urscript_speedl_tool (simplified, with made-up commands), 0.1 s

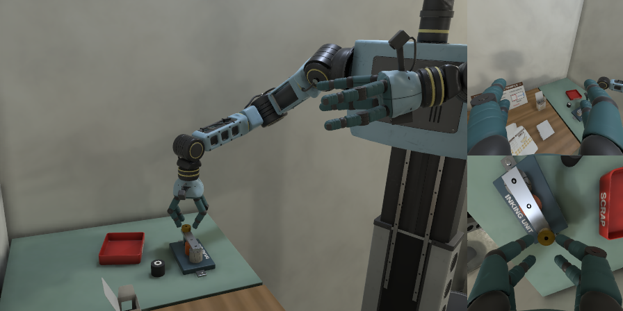R -111 537 1069, 0 100 -1, -99 0 11, 30, tips 18 -23 131, 19 23 131, -19 23 131, -19 -23 131. L 155 108 642, -96 22 14, 14 -3 99, 112, tips 19 66 131, 19 -66 131, -19 -66 131, -19 66 131. Camera 620, 1 30 95, 100 -4 0

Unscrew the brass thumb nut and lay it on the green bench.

right: speedl(in_tool([0.006, -0.034, 0.001, 0.00, 0.00, 2.16]), a=5)
right: rq_move(186)
right: set_thumb([0.000, 0.000, 0.000])
right: set_index([0.000, 0.000, 0.000])
right: set_middle([0.000, 0.000, 0.000])
right: set_ring([0.000, 0.000, 0.000])
left: speedl(in_tool([0.000, 0.000, 0.000, 0.00, 0.00, 0.00]), a=5)
left: rq_move(0)
left: set_thumb([0.000, 0.000, 0.000])
left: set_index([0.000, 0.000, 0.000])
left: set_middle([0.000, 0.000, 0.000])
left: set_ring([0.000, 0.000, 0.000])
